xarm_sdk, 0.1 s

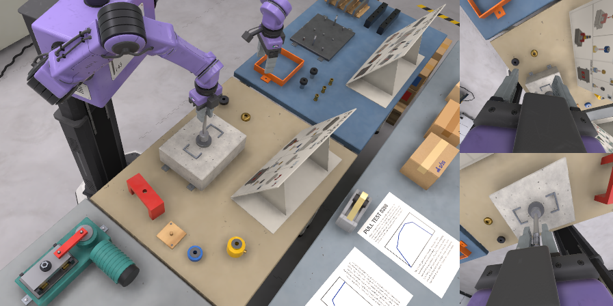R 379 14 206, 0 0 -100, -44 -90 0, 23. L 484 260 283, 0 0 -100, 64 -77 0, 70. Base. Camera 716 -770 1237, -16 54 -82, 91 40 8
right.set_servo_cartesian([378.9, 13.6, 205.8, 180.0, 0.0, -26.4])
right.set_gripper_position(210)
left.set_servo_cartesian([484.3, 260.0, 282.6, -180.0, 0.0, 40.0])
left.set_gripper_position(636)
base.move(0.0, 0.0, 0.0)

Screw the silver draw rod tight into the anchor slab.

right.set_servo_cartesian([378.9, 13.6, 205.5, 179.9, 0.0, 3.6])
left.set_servo_cartesian([484.2, 260.0, 282.5, -180.0, 0.0, 40.0])
